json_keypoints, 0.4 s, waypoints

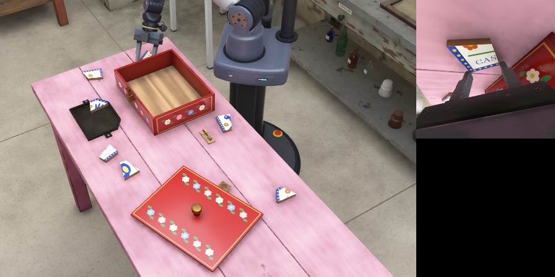R 51 -412 22, 52 -10 -85, 18 98 0, 57. Base. Camera 1728 186 1363, -68 -14 -72, -19 98 -1
{"arm": {"points": [-12.2, -400.0, 123.7, 43.9, -449.6, 22.3, 57.7, -373.6, 22.2]}, "base": [0.0, 0.0, 0.000]}

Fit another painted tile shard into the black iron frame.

{"arm": {"points": [-10.4, -399.6, 133.9, 45.4, -444.9, 32.1, 57.4, -378.9, 31.5]}, "base": [0.1, -0.1, 0.000]}
